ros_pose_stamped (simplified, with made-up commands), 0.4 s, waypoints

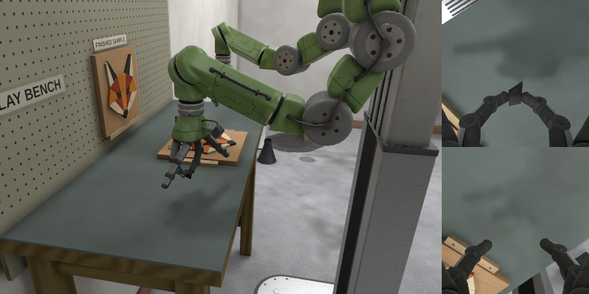R 423 -393 85, 0 0 -100, -69 -72 0, 126, tips 18 -102 129, 18 104 128, -18 41 147, -18 -41 147. L 368 193 66, 0 1 -100, 46 89 1, 126, tips 18 104 128, 18 -107 125, -18 -15 147, -18 15 147. Base. Camera 142 895 449, 20 -90 -39, -98 -22 0
right_pose: {position: {x: 0.4227, y: -0.3930, z: 0.0851}, orientation: {x: 0.928, y: -0.374, z: 0.001, w: 0.000}}
right_gripper: {position: 0.1261}
right_thumb: {thumb_x: 0.0184, thumb_y: -0.1018, thumb_z: 0.1293}
right_index: {index_x: 0.0184, index_y: 0.1040, index_z: 0.1278}
right_middle: {middle_x: -0.0184, middle_y: 0.0415, middle_z: 0.1470}
right_ring: {ring_x: -0.0184, ring_y: -0.0409, ring_z: 0.1468}
left_pose: {position: {x: 0.3684, y: 0.1929, z: 0.0664}, orientation: {x: -0.235, y: -0.972, z: -0.006, w: 0.001}}
left_gripper: {position: 0.1261}
left_thumb: {thumb_x: 0.0184, thumb_y: 0.1037, thumb_z: 0.1279}
left_index: {index_x: 0.0184, index_y: -0.1066, index_z: 0.1253}
left_middle: {middle_x: -0.0184, middle_y: -0.0153, middle_z: 0.1474}
left_ring: {ring_x: -0.0184, ring_y: 0.0152, ring_z: 0.1474}
base: {forward: 0.0000, left: 0.0000, turn_left: 0.000}

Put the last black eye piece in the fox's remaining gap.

right_pose: {position: {x: 0.4228, y: -0.3936, z: 0.0848}, orientation: {x: 0.928, y: -0.374, z: 0.001, w: 0.000}}
right_thumb: {thumb_x: 0.0184, thumb_y: -0.1018, thumb_z: 0.1294}
right_index: {index_x: 0.0184, index_y: 0.1035, index_z: 0.1274}
right_middle: {middle_x: -0.0184, middle_y: 0.0421, middle_z: 0.1469}
right_ring: {ring_x: -0.0184, ring_y: -0.0407, ring_z: 0.1468}
left_pose: {position: {x: 0.3844, y: 0.0890, z: 0.0659}, orientation: {x: -0.475, y: -0.880, z: 0.001, w: -0.001}}
left_thumb: {thumb_x: 0.0184, thumb_y: 0.1032, thumb_z: 0.1284}
left_index: {index_x: 0.0184, index_y: -0.1068, index_z: 0.1251}
left_middle: {middle_x: -0.0184, middle_y: -0.0098, middle_z: 0.1458}
left_ring: {ring_x: -0.0184, ring_y: 0.0098, ring_z: 0.1458}
base: {forward: -0.0004, left: 0.0001, turn_left: 0.000}
